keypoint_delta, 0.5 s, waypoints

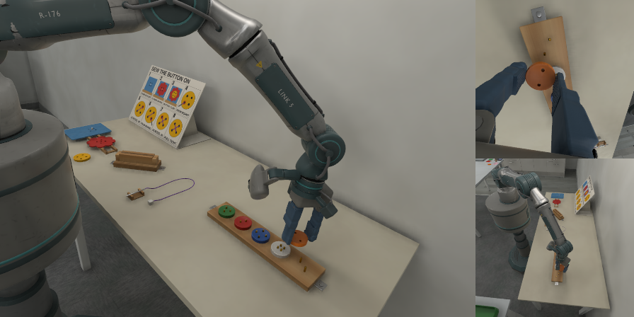R 167 479 532, -11 99 -3, -95 -12 -28, 49. Base. Camera 552, 4 46 89, 100 -9 0

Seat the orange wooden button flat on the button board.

R504500493495498494508501509 B500500500
